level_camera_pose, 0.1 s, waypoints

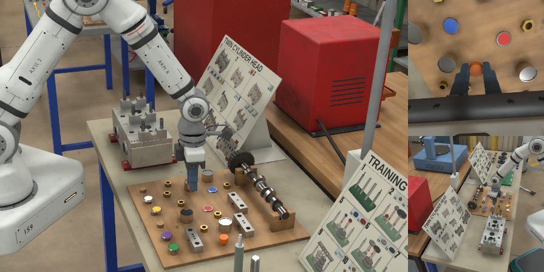R -12 821 1325, 0 100 0, 17 0 -98, 20. Base. Camera 871, 1 46 89, 100 -2 0
R497705581500600500517500402020 B500500500

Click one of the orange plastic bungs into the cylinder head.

R495694586500600500517500402000
